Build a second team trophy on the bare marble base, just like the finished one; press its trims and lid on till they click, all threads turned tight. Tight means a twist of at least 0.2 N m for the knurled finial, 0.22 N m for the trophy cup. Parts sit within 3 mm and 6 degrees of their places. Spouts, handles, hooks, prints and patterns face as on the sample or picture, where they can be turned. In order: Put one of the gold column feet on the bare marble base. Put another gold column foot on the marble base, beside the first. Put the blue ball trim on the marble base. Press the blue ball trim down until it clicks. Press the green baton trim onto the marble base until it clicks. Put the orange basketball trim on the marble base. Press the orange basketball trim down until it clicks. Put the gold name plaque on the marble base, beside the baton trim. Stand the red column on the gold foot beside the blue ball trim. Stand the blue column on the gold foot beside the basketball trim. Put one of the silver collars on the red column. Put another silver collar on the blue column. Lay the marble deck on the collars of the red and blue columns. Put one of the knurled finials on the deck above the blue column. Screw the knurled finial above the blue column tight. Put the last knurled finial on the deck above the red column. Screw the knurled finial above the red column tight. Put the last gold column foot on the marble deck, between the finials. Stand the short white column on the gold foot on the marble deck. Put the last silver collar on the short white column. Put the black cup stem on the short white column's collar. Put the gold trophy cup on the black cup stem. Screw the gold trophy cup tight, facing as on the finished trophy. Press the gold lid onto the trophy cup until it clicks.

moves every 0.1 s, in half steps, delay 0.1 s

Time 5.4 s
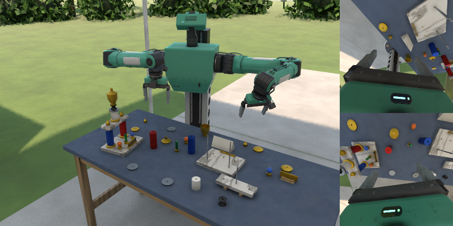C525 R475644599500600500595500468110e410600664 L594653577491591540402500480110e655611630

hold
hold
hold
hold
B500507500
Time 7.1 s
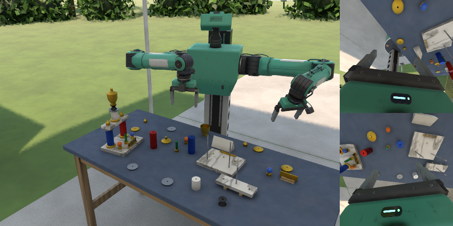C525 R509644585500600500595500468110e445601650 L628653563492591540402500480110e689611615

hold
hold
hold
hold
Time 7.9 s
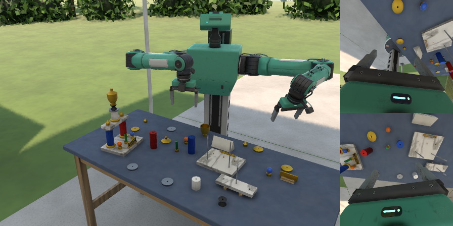C525 R510644585500600500595500468110e445601650 L629655562491591541402500479110e689611615

L507552493513482502500
L508566488515478503500
L510578486518476507500
L512582486520474509500
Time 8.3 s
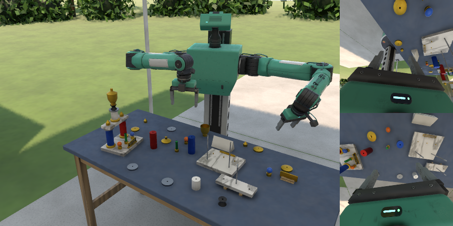C525 R510644585500600501595500468110e445601650 L631669559481585549406500465072e688617613

L511582484518472509500e483532483
L509582484518472509500
L509580484516474509500
L509580484516474511500
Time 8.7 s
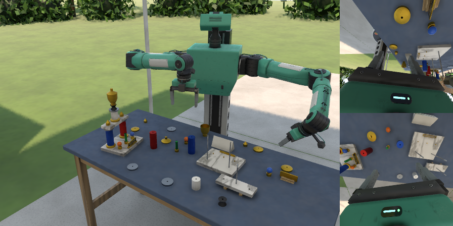C525 R510644585500600500595500468110e445601650 L633687555465576555416500446072e685625610

L509574484514476512500
L506568487512478510500
L503552493507486505500
L500534498502494502500e479516488
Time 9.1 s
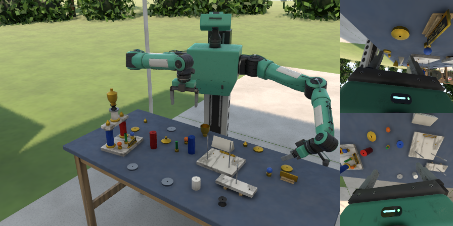C525 R510644585500600501595501468110e445601650 L635702552451567556425500434072e681635608

L500514500
hold
hold
hold
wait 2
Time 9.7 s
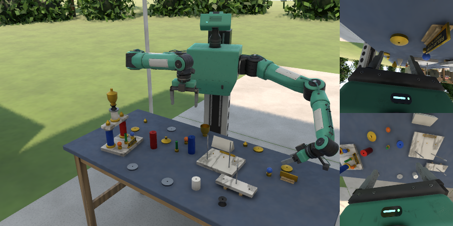C525 R510644585500600501595500468110e445601650 L635704552451567555425500434072e680635607

L498512502
L500528502
L500540500
L498540500
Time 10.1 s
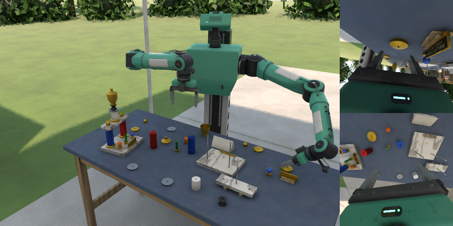C525 R510644585500600501595500468110e445601650 L635710551451567555425500434072e678638606

L498530502
L498518502
hold
L500500502
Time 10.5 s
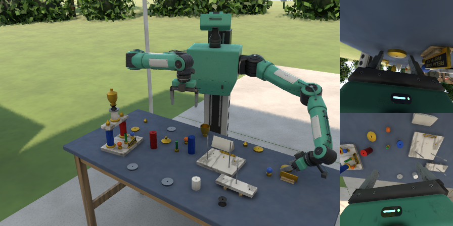C525 R510644585500600501595500468110e445601650 L635715551451567555425500434072e676641606

L500498502500500500460
L498498502500500500460
L498496502500500500460
hold
hold
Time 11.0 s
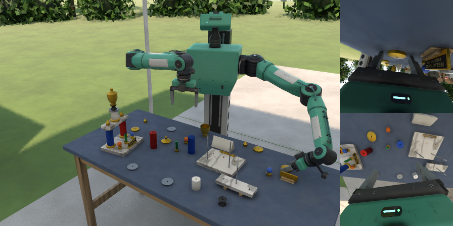C525 R510644585500600501595500468110e445601650 L635715551450567556425500434068e676641606

L498496502498500500460
L498498502498500500490
L501498504500500500490
L501498504500500500490
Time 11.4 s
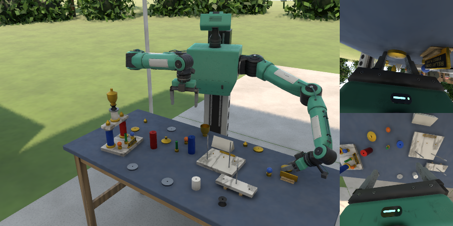C525 R510644585500600501595500468110e445601650 L635715551450567555425499434052e676641606

hold
L498498502
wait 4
R491506516502506500500 L498480502
R483514530506514497462 L498458502500500498500
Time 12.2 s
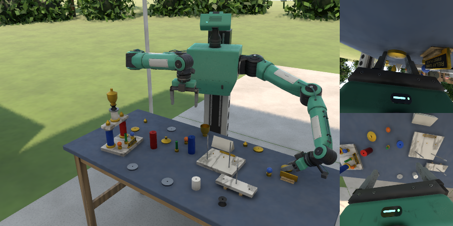C525 R510645586500600501594501467110e444601651 L635714551450567555425499434052e677640606

R472524546509522494500 L492436503
R464530558511528494500 L482426503e508466499
R461536564513532494500 L464418501e501462494
R461536566513534492500 L441418501500502502500
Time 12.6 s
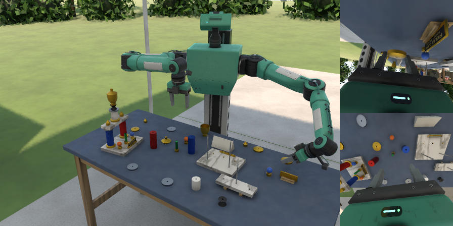C525 R502653599506599509584500446072e435605658 L630697551451568555425500434052e680633607

R459536566513534492500 L427422501
R459536566512534490500 L423426500500502500500
R461536564512534490500 L420426498500502500500
R461536564512534488500 L419428501
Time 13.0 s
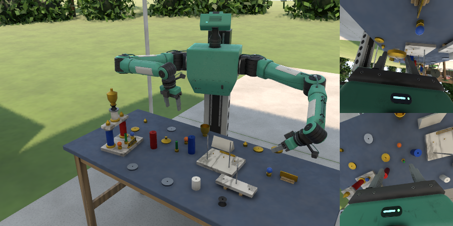C525 R495660611515598515570500428072e423612670 L615683551452568556424500435052e677627605

R461536564510532488500e452526570 L415434502500502500500e462474472
R463536564510532488500e453526576 L413438500e454474470
R463534562510534486500e458526579 L408448499500502500500e444482472
R463536564508534486500 L402458500500502502500e439486469
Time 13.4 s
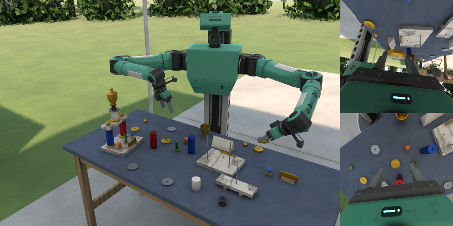C525 R487668624528595516550500413072e413618687 L597670550453568557423500436052e669622600

R461536562508534486500 L398468499500502502500
R462534560505534485500 L398476499500502500500
R462534560505534485500 L402484500500502500500
R462532558503532485500 L409490501
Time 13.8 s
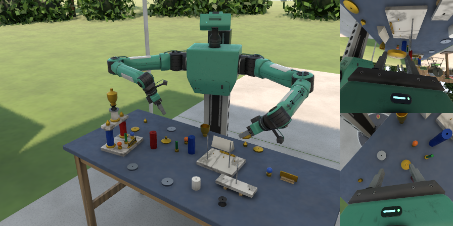C525 R478677639544589510523500403072e405623709 L572665550454567558422500438052e655621594

R461530554503532485500 L431504501498502500500
R457526553503534485500 L455518500e455510488
R452522548501534486500 L478530500e472512493
R449518544499534486500 L494530501e485512497
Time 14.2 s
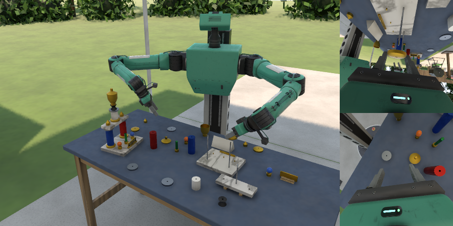C525 R469682649554584500501500400072e404626733 L563669550455568558421500439052e646622591

R446514538499532486500 L502520502
R441510535499532484500
R436504530497534484500
R434502528495534487500
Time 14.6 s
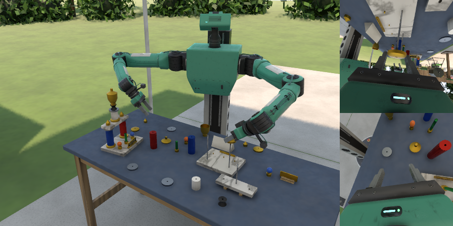C525 R456684656561578485476500403072e407625755 L563671550455568558421500439052e645623591

R431502525495532487500
R431506523495532487500
R437524520494530487500
R444546518494526489500
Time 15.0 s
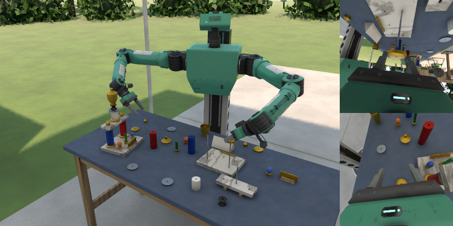C525 R442687661563570467453500412072e412622768 L563671550455568558421500439052e645623591

R459568512497518492500
R479578506497512496500e493512485 Le496502499
R492566503
R498542502
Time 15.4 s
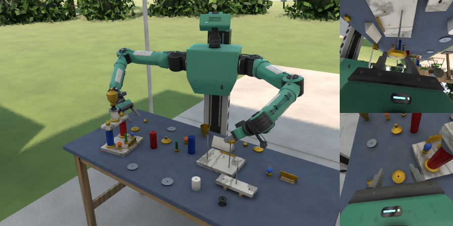C525 R435703663562567459445500417072e412623768 L563671550455568558421500439052e645624591

R502520502
hold
R502498502
hold
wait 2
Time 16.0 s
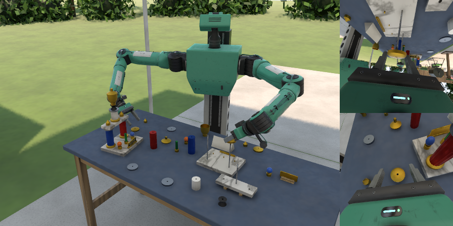C525 R435705663562567459445500417072e411623766 L563671550455568558421500439052e645623591

R504496501
R504494501 L506500501
hold
L504498501
hold
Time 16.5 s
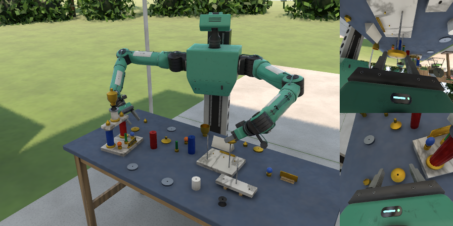C525 R436705663562567459445500417072e412623767 L564671550455568558421500439052e646624591

R502498502
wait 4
L502500502
L503502504
L501506504
L503508504
